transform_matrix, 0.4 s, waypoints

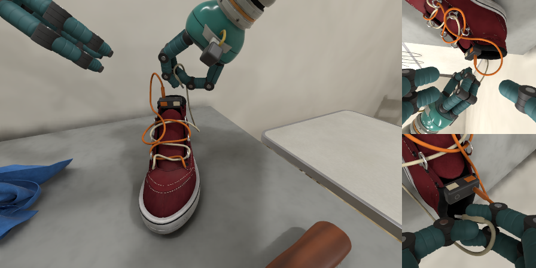R 541 -46 973, 47 51 -72, 4 80 59, 0, tips 0 0 123, 12 5 134, -12 -2 127. L 493 66 1029, 23 -70 -67, 95 32 -1, 60, tips 0 39 138, 12 -37 138, -12 -38 138. Base. Head -12 30. Camera 197 -19 1059, 85 -18 -50, -21 -98 0
right matrix: -0.881 0.043 0.471 0.541 0.311 0.804 0.507 -0.046 -0.357 0.593 -0.721 0.973; gripper: 0.000; thumb: 0.000 0.000 0.123; index: 0.012 0.005 0.134; middle: -0.012 -0.002 0.127
left matrix: -0.218 0.949 0.228 0.493 0.637 0.315 -0.704 0.066 -0.740 -0.008 -0.673 1.029; gripper: 0.060; thumb: 0.000 0.039 0.138; index: 0.012 -0.037 0.138; middle: -0.012 -0.038 0.138
base: 0.000 0.000 0.000
head: -0.209 0.526

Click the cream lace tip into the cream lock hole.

right matrix: -0.882 0.045 0.470 0.537 0.310 0.805 0.506 -0.060 -0.356 0.592 -0.723 0.987; thumb: 0.000 0.007 0.119; index: 0.012 -0.013 0.120; middle: -0.012 -0.010 0.122
left matrix: -0.218 0.949 0.227 0.493 0.637 0.315 -0.704 0.066 -0.740 -0.009 -0.673 1.029; gripper: 0.035; thumb: 0.000 0.027 0.130; index: 0.012 -0.025 0.130; middle: -0.012 -0.025 0.131
